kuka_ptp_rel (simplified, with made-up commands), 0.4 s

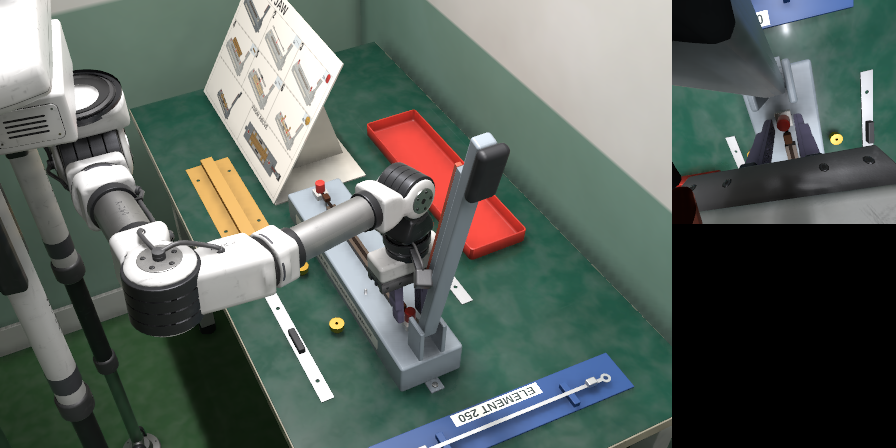R joints 84 98 -94 109 -90 85 -74, 659 -256 93, 2 -11 -99, -99 -16 0, 28. Torso joints 576. Base. Camera 359 -1028 1055, 17 71 -69, 96 -27 -3

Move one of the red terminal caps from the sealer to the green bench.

PTP_REL {A1 -0.03, A2 -0.02, A3 -0.06, A4 -0.03, A5 0.00, A6 -0.01, A7 0.01}
GRIP(8.8)
